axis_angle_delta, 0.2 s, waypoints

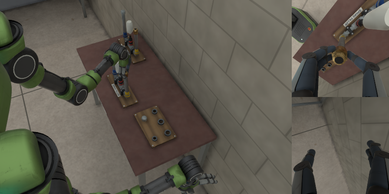R 582 -235 1007, 55 -11 -83, 82 -13 56, 126, tips 0 -75 146, 12 74 147, -12 74 147. L 558 545 998, -6 -5 -100, 74 67 -7, 25, tips 0 22 145, 12 -20 146, -12 -19 146. Base. Camera 214 -511 2129, 26 58 -78, 90 -43 -1

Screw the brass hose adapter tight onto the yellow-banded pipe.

right position: 0.0 0.0 0.0; rotation: 0.47 -0.87 0.11 0.1; index: 0.0 0.0 0.0; middle: 0.0 0.0 0.0
left position: 0.0 0.1 0.2; rotation: 0.12 -0.88 -0.46 0.3; gripper: 1.0; thumb: 0.0 -1.3 -0.4; index: 0.0 0.9 -0.3; middle: 0.0 0.9 -0.3
base: 0.0 0.0 0.0
